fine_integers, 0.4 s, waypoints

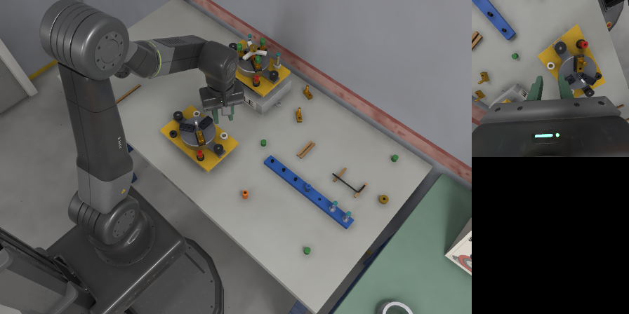R 469 22 150, -1 0 -100, -85 52 1, 30. Base. Camera 34 -464 1068, 35 35 -87, 69 -72 -1
46859,2244,14950,15362,-27312,-37,3034,0,0,0

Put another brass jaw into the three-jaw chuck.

61309,-4164,10796,14534,-27814,47,3035,2,0,1
